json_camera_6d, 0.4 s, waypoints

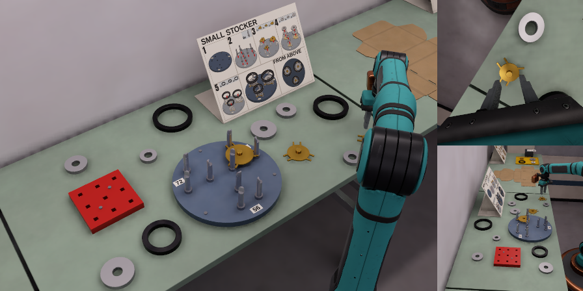R 497 -67 1536, 1 72 69, -100 -5 7, 39. Camera 1899, -2 -72 -69
{"arm": {"position": [0.497, -0.067, 1.536], "rotation": [-0.088, 0.687, -0.721, -0.996, -0.052, 0.072], "gripper": 0.039}}

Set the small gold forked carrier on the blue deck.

{"arm": {"position": [0.499, -0.029, 1.574], "rotation": [-0.088, 0.691, -0.717, -0.996, -0.048, 0.076], "gripper": 0.039}}
